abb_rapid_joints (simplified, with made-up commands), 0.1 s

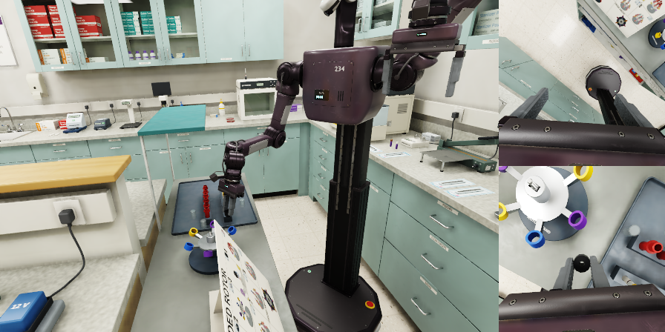R joints 2 15 -3 93 -50 -74 59, 489 -232 119, 25 -2 -97, -7 -100 0, 26. L joints -7 144 20 100 -84 54 117, 422 354 608, 0 0 -100, 0 -100 0, 110. Torso joints 940. Base. Camera 1098 518 684, -66 -66 -36, -70 72 -5
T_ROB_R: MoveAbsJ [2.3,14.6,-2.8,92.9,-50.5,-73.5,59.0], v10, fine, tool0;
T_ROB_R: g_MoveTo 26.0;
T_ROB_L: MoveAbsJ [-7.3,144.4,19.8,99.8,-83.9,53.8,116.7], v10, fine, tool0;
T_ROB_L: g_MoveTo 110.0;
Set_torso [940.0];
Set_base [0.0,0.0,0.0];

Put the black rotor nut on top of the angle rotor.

T_ROB_R: MoveAbsJ [11.8,11.3,-4.1,85.2,-51.4,-76.2,56.2], v400, fine, tool0;
T_ROB_R: g_MoveTo 17.3;
Set_base [-0.1,0.0,0.0];
